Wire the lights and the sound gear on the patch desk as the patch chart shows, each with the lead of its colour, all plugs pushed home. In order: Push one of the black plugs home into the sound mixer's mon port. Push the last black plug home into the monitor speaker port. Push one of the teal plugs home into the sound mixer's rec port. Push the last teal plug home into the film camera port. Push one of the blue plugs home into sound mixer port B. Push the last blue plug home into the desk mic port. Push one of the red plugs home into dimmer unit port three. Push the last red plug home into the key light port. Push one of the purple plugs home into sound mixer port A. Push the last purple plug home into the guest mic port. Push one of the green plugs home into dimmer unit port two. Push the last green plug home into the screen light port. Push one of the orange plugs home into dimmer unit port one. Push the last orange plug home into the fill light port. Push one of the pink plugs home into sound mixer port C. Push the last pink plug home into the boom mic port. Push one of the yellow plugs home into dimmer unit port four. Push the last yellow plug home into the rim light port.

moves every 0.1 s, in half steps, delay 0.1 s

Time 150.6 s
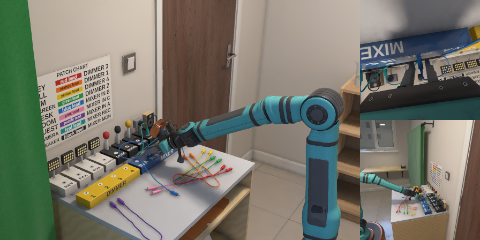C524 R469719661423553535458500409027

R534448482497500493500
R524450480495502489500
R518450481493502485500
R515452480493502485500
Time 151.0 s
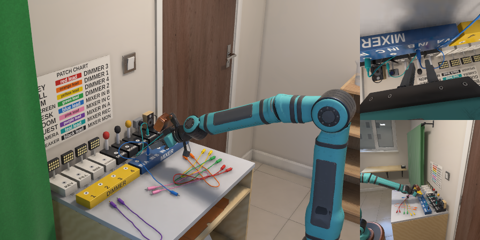C524 R474711658425557534458499409027

R514452478492502484500
R519452456489504476500
R528450429485506467500
R540452403481508460500
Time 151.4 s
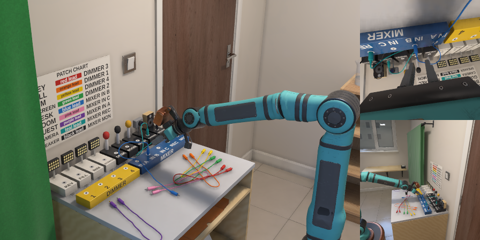C524 R476704653432566532457499410027

R547456390479510457500
R549462384478510455500
R548462380475510457500
R546462380475510457500
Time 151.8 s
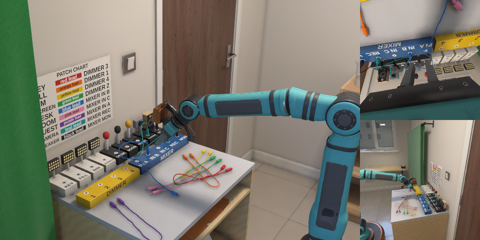C524 R483698636451583527452500412027

R546464378474510457500
R544464377473510458500
R545464377473508458500
R541468385473508460500
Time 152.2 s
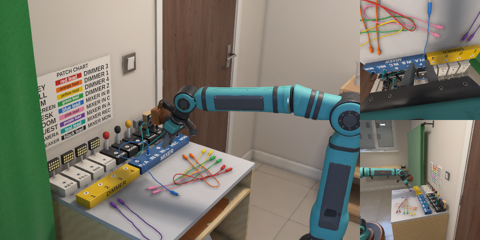C524 R490692617473595517447500415027

R538470397475506464500
R530476418479506471500
R524482436483504478500
R517488457488502486500
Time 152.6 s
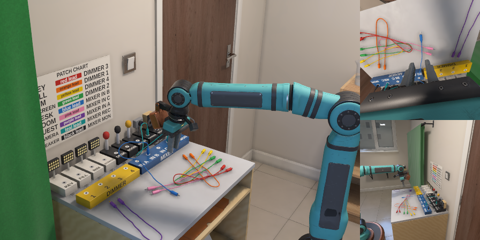C524 R495688602492599506443500418027

R511492473491500491500
hold
hold
hold
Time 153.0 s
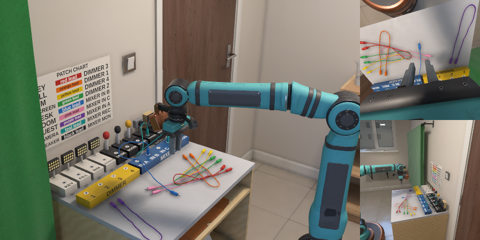C524 R497687597497600502443500418027

hold
R503516498495502493500
R503536498490504485500
R503564500482506474500
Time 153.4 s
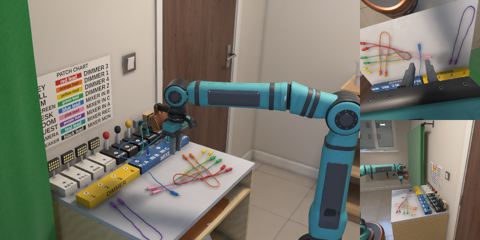C524 R497689597500600500442500419027

R503584500477508467500
R504596499472510461500
R505600496469510461500
R504600499468510461500
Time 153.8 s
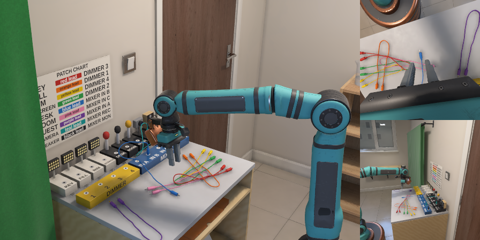C524 R497703597518597486438500421027

R503598500467510462500
R503590500471510464500
R503580500474508469500
R504562499480506477500
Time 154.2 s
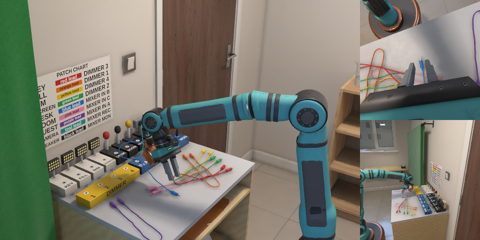C524 R497719597536588468434500425027

R503544497485504484500
R503526497491504490500
R501514499495502494500
R503506500
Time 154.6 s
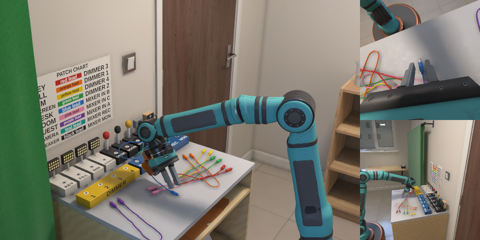C524 R497725597542583462432500426027

hold
hold
hold
R501510504500498500500
R500524508500494500500
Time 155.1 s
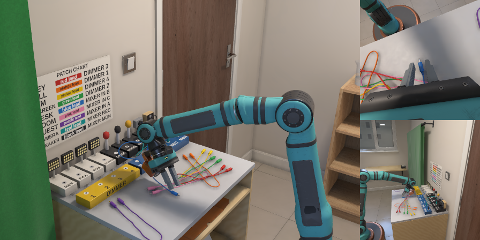C524 R497725597542582461432500426027

R500536508
R500538506
R501528501
R502516499
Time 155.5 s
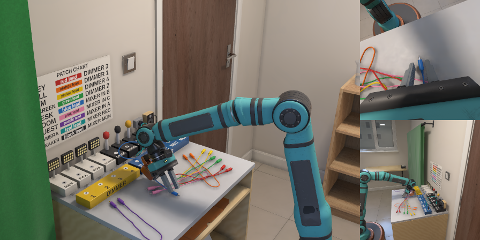C524 R497731598543582462434500425027

R502506499
hold
hold
hold
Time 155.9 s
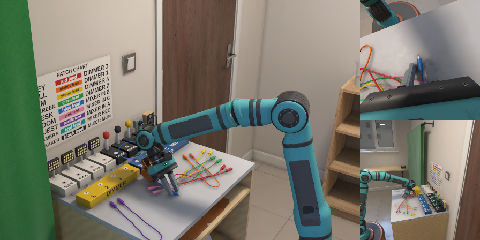C524 R497733598543582462434500425027

R503498500500500500474
hold
hold
hold
hold
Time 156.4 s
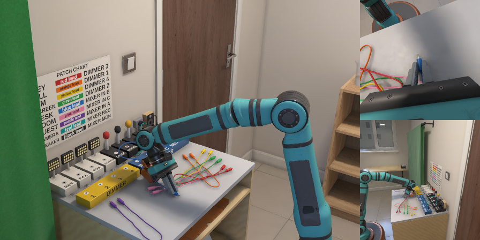C524 R497733598543582462434500425012

hold
R498456504511500512500
R492418509518498524500
R480398523527494534500
R468408536530490537500
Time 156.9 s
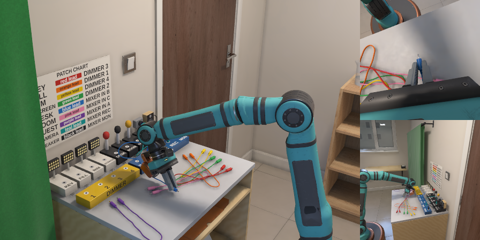C524 R496726599538587467435500424012

R451438553531488539500
R439458564530486540500
R431472571530484540500
R429480575528482539500
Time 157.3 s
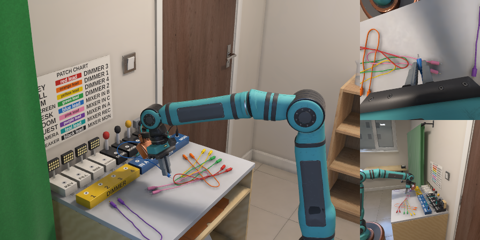C524 R486715609517598487441499419012

R425484577528482539500
R426486579529482541500
R425486578526482543500
R425486580525480543500
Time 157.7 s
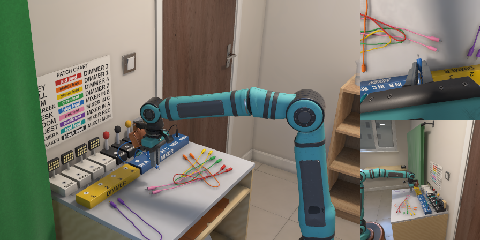C524 R474713621496600502449500414012

R424484580524480544500
R425486580522482545500
R424486580521482545500
R425486580520482546500
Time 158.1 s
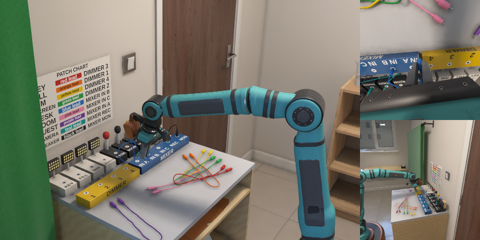C524 R462711634472595512459499409012

R424484579519482546500
R425484579518482547500
R424484579516482547500
R424486578515482548500
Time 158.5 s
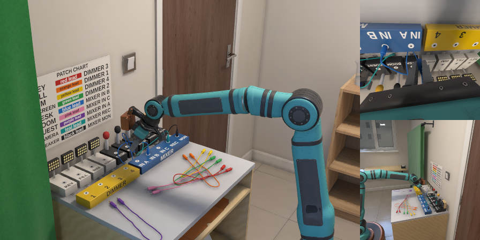C524 R449709647448584516469499405012

R423488578514482548500
R425494579512482548500
R434510572512484544500
R445528563509488537500
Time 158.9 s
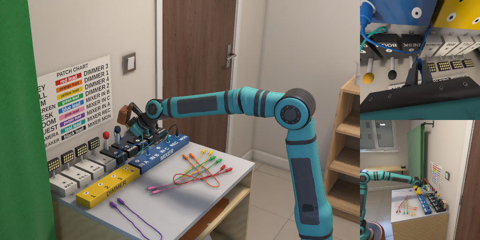C524 R437708659427567515479499402012

R464542542505492525500
R482544524503496516500
R494534509
R500520502
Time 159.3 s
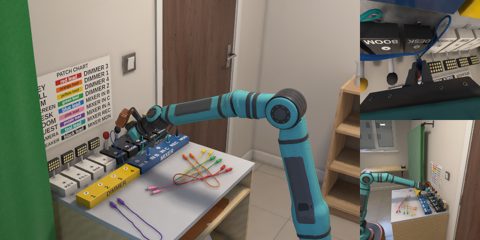C524 R432714664420558514483500402012

hold
R502504500
hold
hold
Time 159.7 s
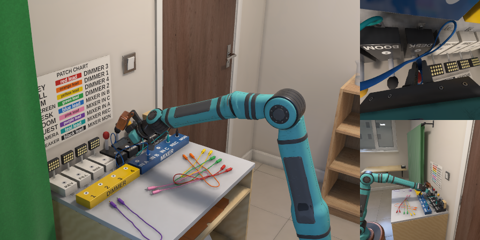C524 R432716664419558514483500402012

hold
R502452500500498500500
R502414500500494500500
R504404499500482500500
R504428499500468500500
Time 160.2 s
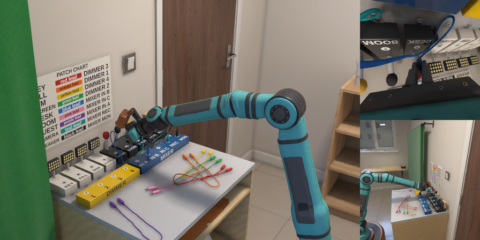C524 R432709664419558513484500401012

R502462500500456502500
R502482500500452502500
R502490498500450504500
R504496500500450504500
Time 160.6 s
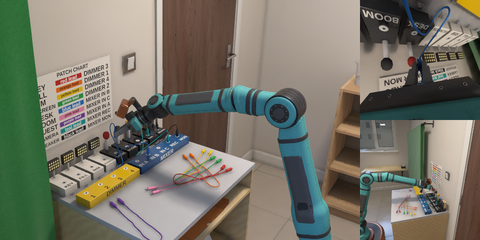C524 R432703664419558495507500400012

R502500498498450504500
R502510500498452502500
R502536499498460501500
R503560499499472502500
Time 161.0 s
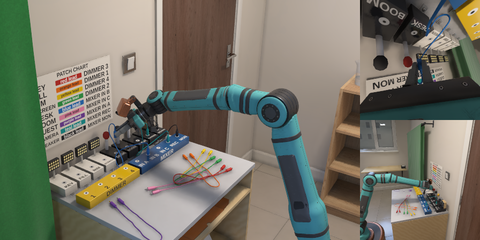C524 R432704664422556473533500406012

R503568499
R503560499
R503538499
R503522499
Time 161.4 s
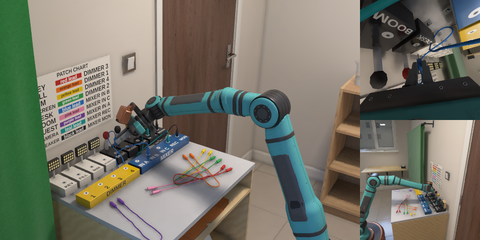C524 R432714664424556466541500409012

hold
hold
hold
hold
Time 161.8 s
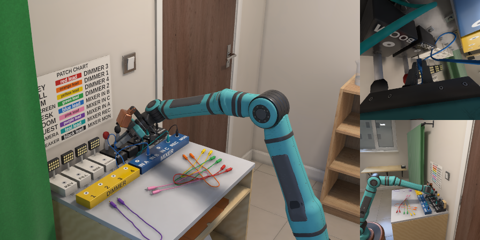C524 R432716664424556466541500409012

R503504499
R503510499501500498500
R503512499
R503510499
R503508499
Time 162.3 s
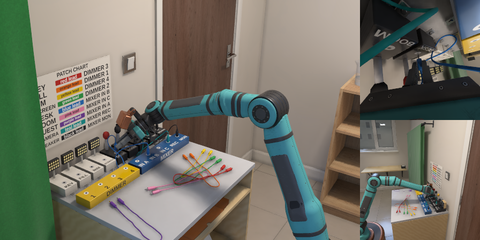C524 R432718664425557466541500409012

R503508499
hold
hold
hold
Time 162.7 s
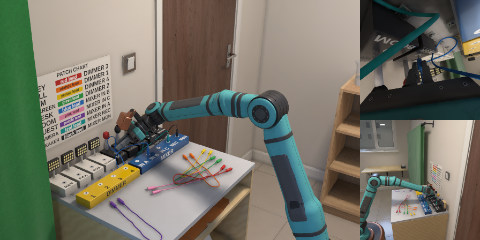C524 R432719664425556466541500409012

hold
R502510501
R503520499
R503528499
R503528499
R503526499
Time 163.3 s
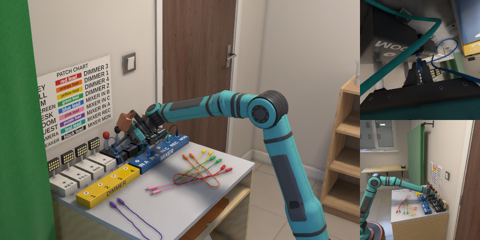C524 R432721664424556466541500409012

R503520499
hold
hold
R503506499
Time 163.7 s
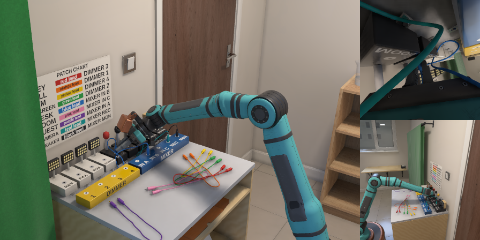C524 R432722664424555466541500409012

R503496499
hold
R503496499
hold
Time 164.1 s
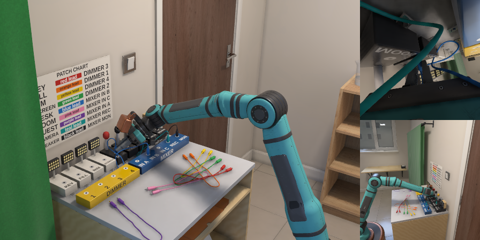C524 R432722664425556466541500409012

hold
R503496499500500500514
hold
hold
hold
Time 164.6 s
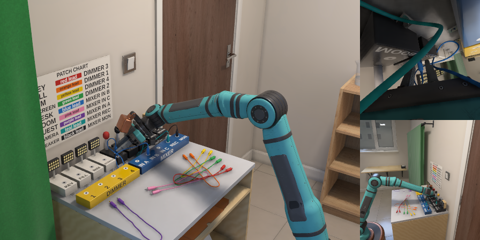C524 R432722664425556466541500409026

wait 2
R525462512501500498500
R550426521503502493500
R567394517507506484500
R569390503511512476500
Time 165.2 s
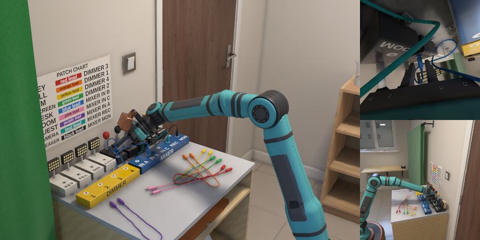C524 R436716666426558466541500409026

R576410486513520471500
R591434476511528468500
R605454468511534468500
R614466465509538467500
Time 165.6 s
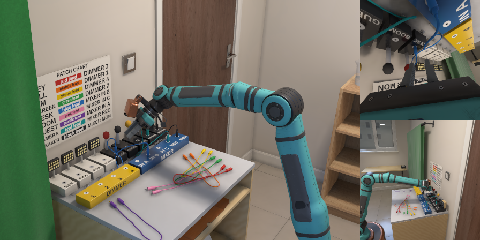C524 R448703664433571478531500405026

R615472463507540469500
R615474464505540468500
R616474464504540468500
R615474463502538468500
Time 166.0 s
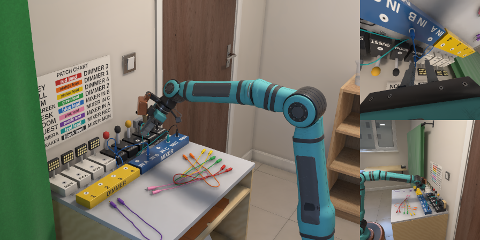C524 R466698658443582494509500400026

R615476461500538468500
R616476461498538468500
R617476463497540466500
R617474463495540466500
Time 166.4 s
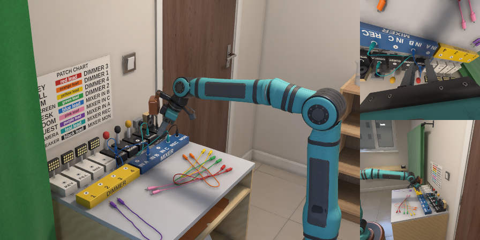C524 R484695652458591505488500401026

R616474462493540467500
R614476461491538469500
R614476461490538470500
R611476461488538470500
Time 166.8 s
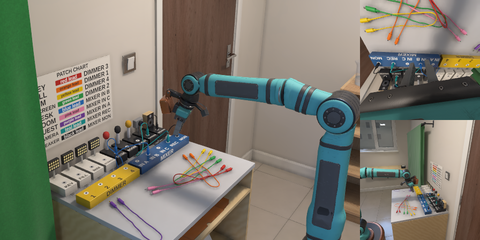C524 R503691646476597509466500406026

R604478464487536471500
R591480468487532475500
R573484476488524481500
R555486480490518487500
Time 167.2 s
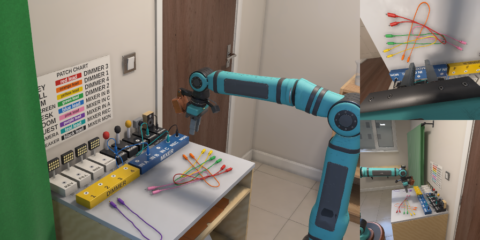C524 R519688641492600505448500414026

R536490487494510490500
R521494491496506493500
hold
hold
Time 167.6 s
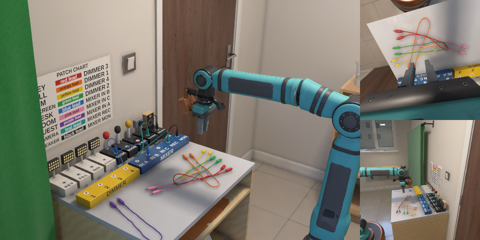C524 R524687639497600502443500418026

hold
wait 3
R500500497
hold
hold
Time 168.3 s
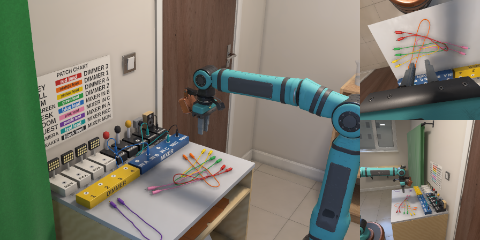C524 R524687639497600502443500418026

R502498499
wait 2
R514510500497486495500
R527522500493470490500
R538532503493458486500
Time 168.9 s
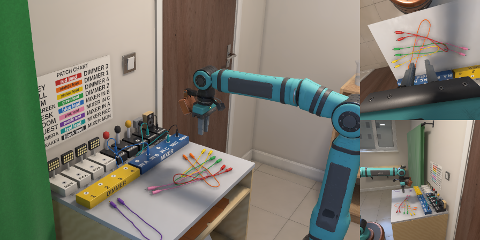C524 R526688639499600500448500415026

R543534504492454484500
R542536503492454481500
R543536503494452481500
R542536503495452481500
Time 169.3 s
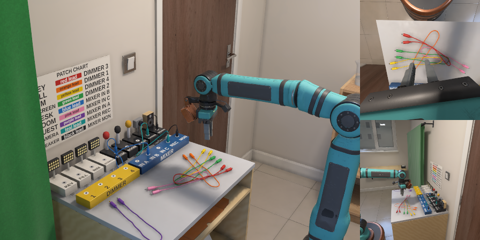C524 R532694640509600497471500404026

R542536502496452480500
R542536503498454480500
R541536504499454478500
R542536502500454478500
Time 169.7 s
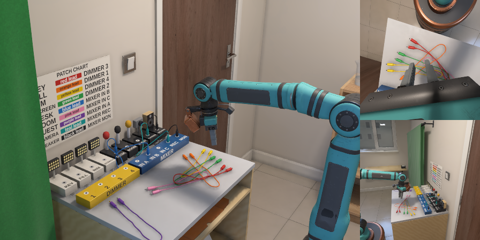C524 R539701640521598499497500400026

R542536503501452480500
R542536504505452480500
R540536504506452481500
R540536503505454481500
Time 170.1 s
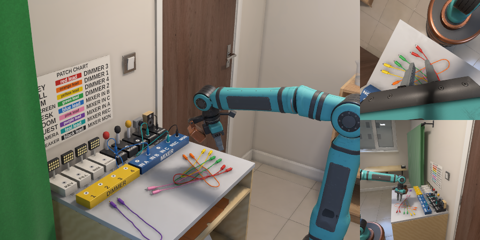C524 R545707641531595508524500403026

R538536503507454481500
R539540504508454482500
R539542504510454480500
R534550503511458481500
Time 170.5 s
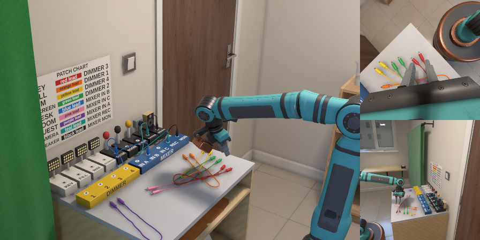C524 R551713642537591520548500412026

R529556502512466482500
R519558500511476486500
R512550501511488488500
R506536499506494492500
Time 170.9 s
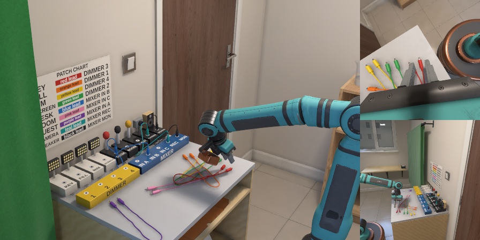C524 R555723642541585532561500421026

R503520500
hold
hold
hold
